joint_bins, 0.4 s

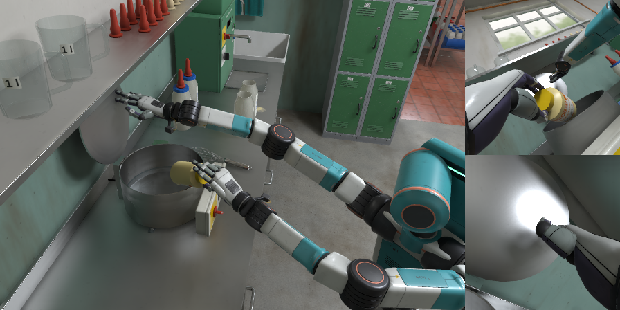R joints -34 112 50 37 -121 26 -144, 568 -860 289, 46 -56 -69, 43 -53 73, 40, tips 52 87 65, 25 133 101, 4 152 94, -16 135 101, -36 117 86. L joints 109 -24 -90 59 -40 -12 138, 484 -494 229, 24 -86 -45, -12 43 -89, 43, tips 5 -32 124, 22 -90 122, 3 -91 123, -14 -123 110, -33 -111 92. Torso joints 250. Camera 975 303 993, -48 -66 -58, -82 57 3

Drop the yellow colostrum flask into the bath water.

129 127 128 130 125 129 130 117 128 128 128 128 128 128 129 130 126 128 128 128 128 128 128 127 129 125 130 125 125 132 79 128 128 128 128 128 128 128 128 128 128 128 128 128 128 128 129
